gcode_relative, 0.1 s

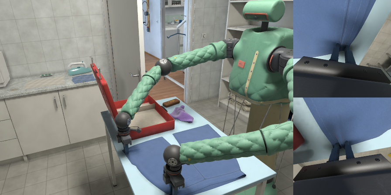R 996 10 14, 0 1 -100, 0 100 1, 18. L 882 385 15, 0 1 -100, 0 100 1, 18. Base. Camera 1218 1010 808, -31 -86 -41, -93 36 -4

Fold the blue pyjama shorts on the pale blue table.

T1 G91 G1 X0.0 Y0.9 Z0.0 A-0.2 B-0.2 C0.0 S11.2
T2 G91 G1 X-0.1 Y-1.2 Z0.1 A-0.2 B0.1 C0.0 S10.8
